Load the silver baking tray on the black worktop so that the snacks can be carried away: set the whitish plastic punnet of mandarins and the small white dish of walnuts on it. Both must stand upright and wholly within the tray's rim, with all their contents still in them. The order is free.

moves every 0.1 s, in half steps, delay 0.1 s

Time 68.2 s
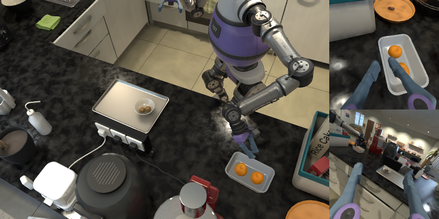C554 R483735582492507401401488507100e524796667 L569786384544573448445476420022e615722444

L501502499500498500500
hold
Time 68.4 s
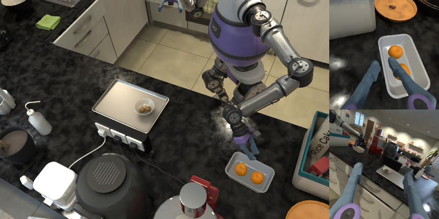C554 R483735582492507401401488507100e524796667 L569786384544573448446476419022e615722444

hold
L500510497
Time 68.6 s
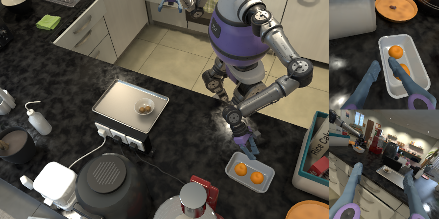C554 R483735582492507401401488507100e524796667 L569786384544573449446476419022e615722444

L503522492
L506534486
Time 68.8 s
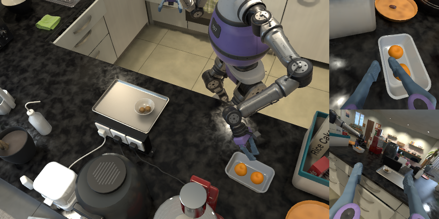C554 R483735583492507401401488507100e524796667 L569788384544573449446476419022e614722444

L506544483
L506542483
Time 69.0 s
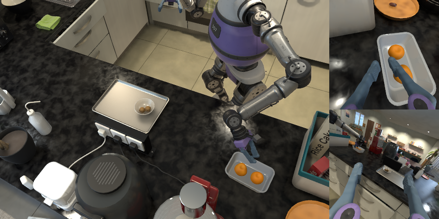C554 R483735582492507401401488507100e524796667 L570794381545573449446476419022e612724443

L504534487
L504526490
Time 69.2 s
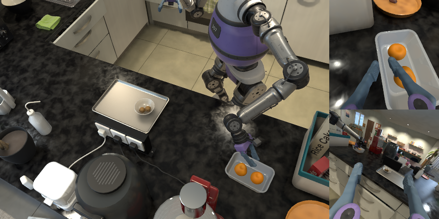C554 R483735582492507401401488507100e524796667 L571797380545573449446476419022e611724443

L501520493
L501510496
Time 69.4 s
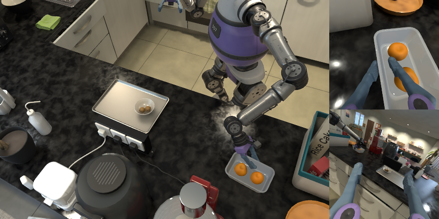C554 R483735582492507401401488507100e524796667 L571799379545573449446476419022e610725443

hold
hold
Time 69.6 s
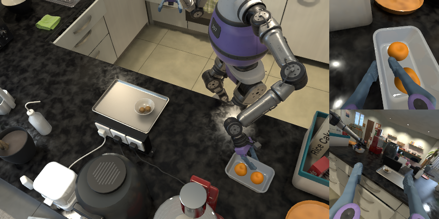C554 R483735582492507401401488507100e524796667 L571800379544573449446476419022e610725443

L500500500500500500478
hold
hold
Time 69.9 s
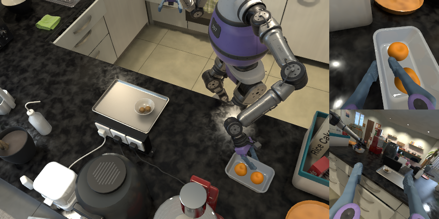C554 R483735582492507401401488507100e524796667 L571800379544573449446476419022e610725443

hold
hold
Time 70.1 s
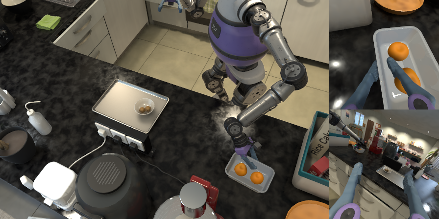C554 R483735582492507401401488507100e524796667 L571800379544573449446476419003e610725443

hold
hold
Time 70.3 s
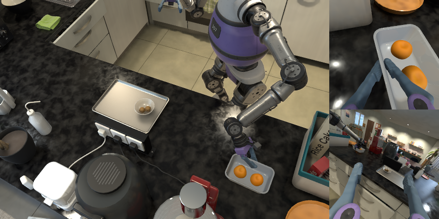C554 R483735582492507401401488507100e524796667 L571800379545573449446476419002e609725443

hold
L499490501
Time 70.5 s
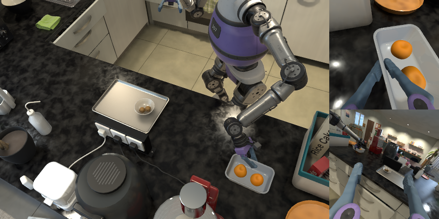C554 R483735582492507401401488507100e524796667 L571800379545573449446476419002e609725443

L499478501
L500466500
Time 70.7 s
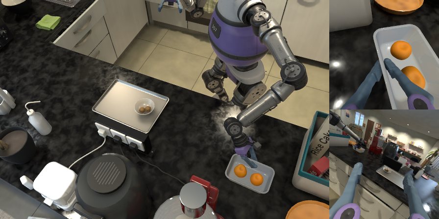C554 R483735582492507401401488507100e524796667 L571800379545573449446476419002e610725443

L500458500
L500460500
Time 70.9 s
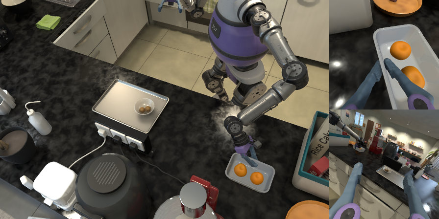C554 R483735582492507401401488507100e524796667 L571795379545573449446477419002e612724443

L500470500
L500484500
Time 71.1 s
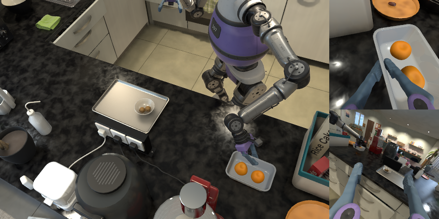C554 R483735582492507401401488507100e524796667 L571792379545574449446476419002e612723443

hold
hold
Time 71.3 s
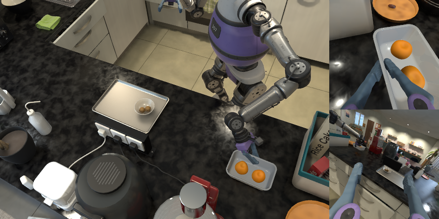C554 R483735582492507401401488507100e524796667 L571790379545573449446477419002e613723443

hold
L492496508499504501500
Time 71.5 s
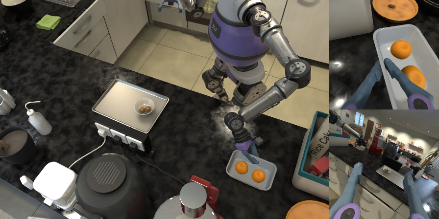C554 R483735582492507401401488507100e524796667 L571790379545573449446477419002e613723443

L480492517499508501500
L466488531499512501500
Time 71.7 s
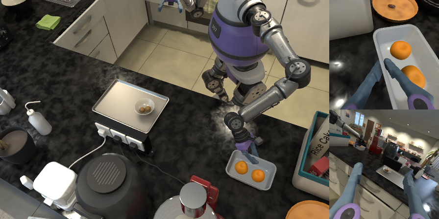C554 R483735582492507401401488507100e524796667 L570790380543574448444476420002e613723443

L452488542499516501500
L438488554499522501500
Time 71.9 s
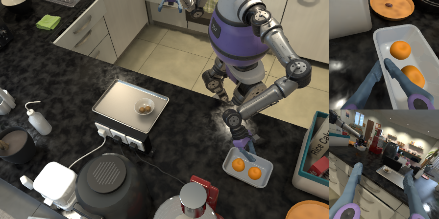C554 R483735582492507401401488507100e524796667 L567789382541573446442476422002e613723443

L427488562499526501500
L419488567499528501500
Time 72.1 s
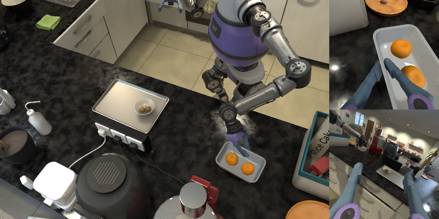C554 R483735582492507401401488507100e524796667 L558787390535573442434475429002e612723443

L418488568499528501500
L414488569500528500500e463504492
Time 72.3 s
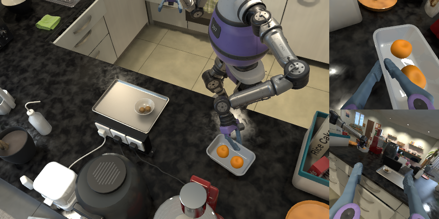C554 R483735582492507401401488507100e524796667 L549786397528573438426475437002e609724442

L415488568500528500500e455504492
L414490567499528501500e453504493
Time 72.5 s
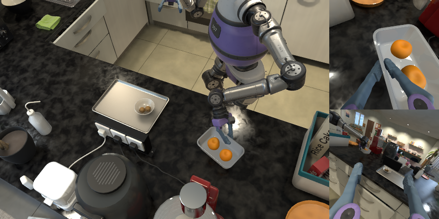C554 R483735582492507401401488507100e525796667 L540785405522573435420475445002e604724442

L415492565499528501500e450506496
L411490564500530503500
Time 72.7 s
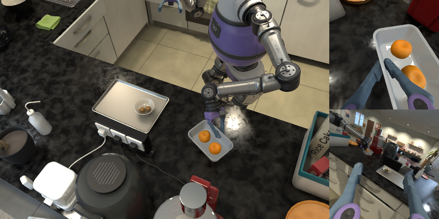C554 R483735582492507401401488507100e525796667 L533784411516573434416475452002e601725441

L411492564500530503500
L411492564499528501500
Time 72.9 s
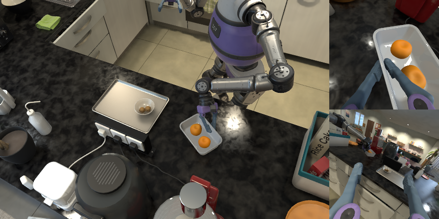C554 R483735582492507401401488507100e525796667 L520783420506573432410475465002e592726441

L410494562499528501500
L410492559499528501500e434500507
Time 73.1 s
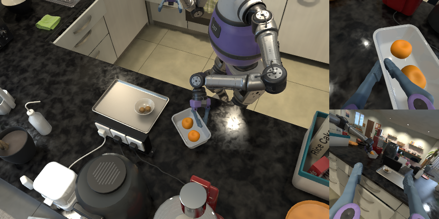C554 R483735582492507401401488507100e525796667 L510783427499573431407475475002e584728442

L410492559500530503500e436500510
L408492558500530503500e439504513
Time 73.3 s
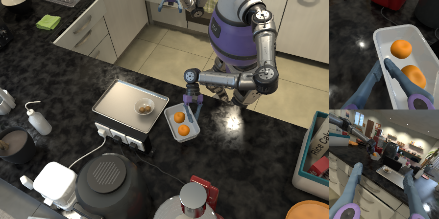C554 R483735582492507401401488507100e525796667 L500782433491572432404475485002e577727443

L407496557501528501500e435506517
L405496555500528503500e434506521
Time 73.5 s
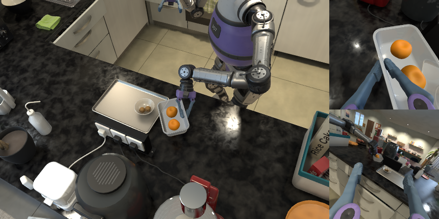C554 R483735582492507401401488507100e525796667 L490782440484573433403474496002e569728445

L405498555500530503500e438502523
L405498555500530503500
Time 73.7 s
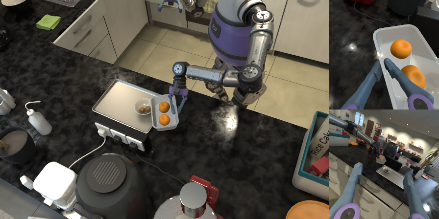C554 R483735582492507401401488507100e525796667 L479782446476573436404474506002e562728447

L404498554500530503500
L404498551500528503500
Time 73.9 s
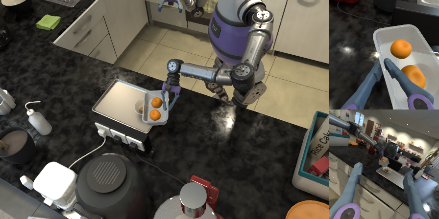C554 R483735582492507401401488507100e525796667 L471782450471573438404474515002e558729449

L404500551500528503500
L402500550500530503500
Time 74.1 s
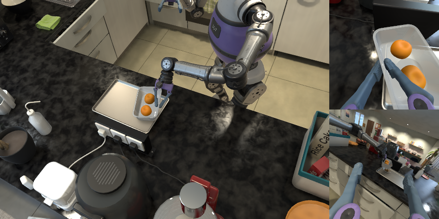C554 R483735582492507401401488507100e525796667 L460782456464573441407474525002e551729453

L401500548500530503500
L402502547500528503500
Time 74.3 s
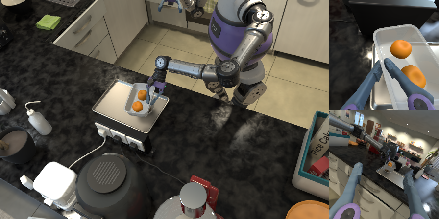C554 R483735582492507401401488507100e525796667 L447782463457573447411474538002e541731460

L402506547500526503500
L404516543500520503500e442510564
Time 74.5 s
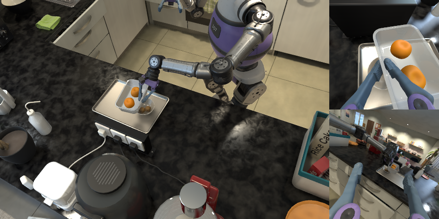C554 R483735582492507401401488507100e525796667 L439783467452573450414474544002e538731463

L411528538500514503500e442512572
L432544528500508503500
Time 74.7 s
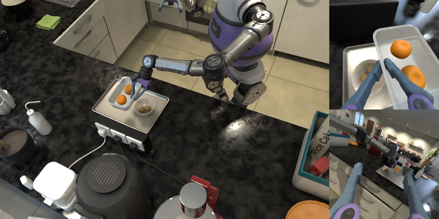C554 R483735582492507401401488507100e525796667 L425785473448573455419474552002e527733475

L456556518
L477554509
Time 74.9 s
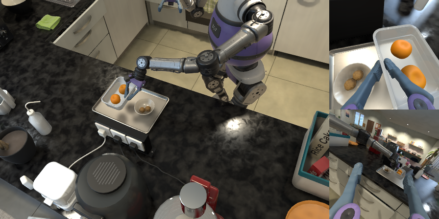C554 R483735582492507401401488507100e525796667 L419791476447572456420474554002e523736482

L493544501
L501530499
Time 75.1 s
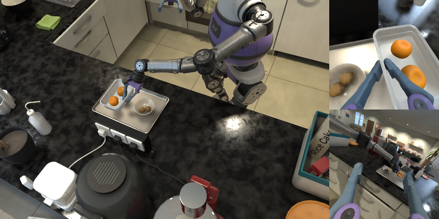C554 R483735582492507401401488507100e525796667 L416796477447572456420474554002e522739485

L503520500
L500508500
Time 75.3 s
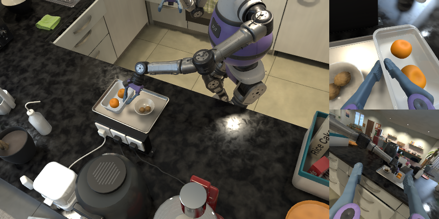C554 R483735582492507401401488507100e525796667 L417799477446572456420474554002e522740485

hold
hold
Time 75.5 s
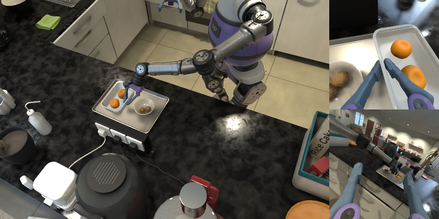C554 R483735582492507401401488507100e525796667 L417800477446572456420473554002e522740485

L501502499500500500516
hold
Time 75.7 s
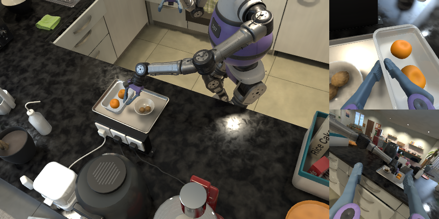C554 R483735582492507401401488507100e525796667 L417800477446572456420473554002e522740485

hold
hold
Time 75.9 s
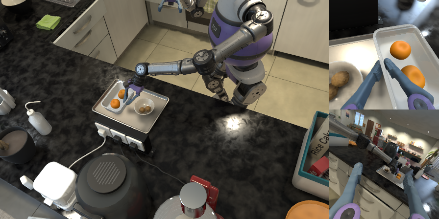C554 R483735582492507401401488507100e525796667 L417800477446572456420473554005e522740485

hold
hold
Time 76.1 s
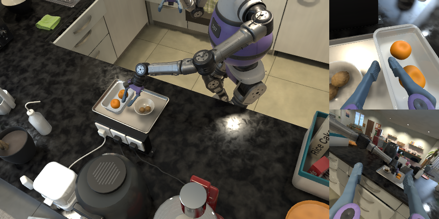C554 R483735582492507401401488507100e525796667 L417800477446572456420473554022e523740485

L501494501
L506482503
L513464507
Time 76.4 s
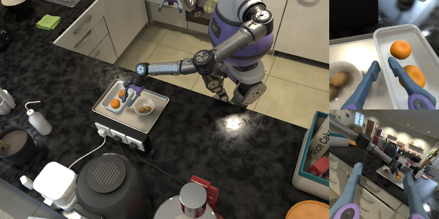C554 R483735582492507401401488507100e525796667 L417800477446572456420473554022e523740485

L520446508
L525432511
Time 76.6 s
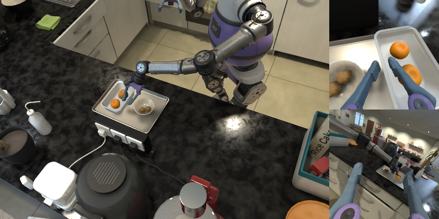C554 R483735582492507401401488507100e525796667 L419795478446572456420473554022e525737480

L528418517
L528416520500500500540
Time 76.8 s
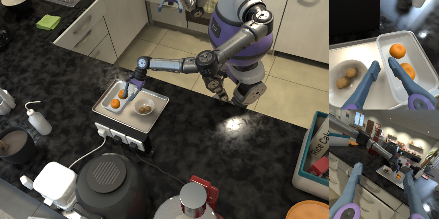C554 R483735582492507401401488507100e525796667 L422787479446572456420473554022e527733476

L524422518500500500540
L520440514500500497540
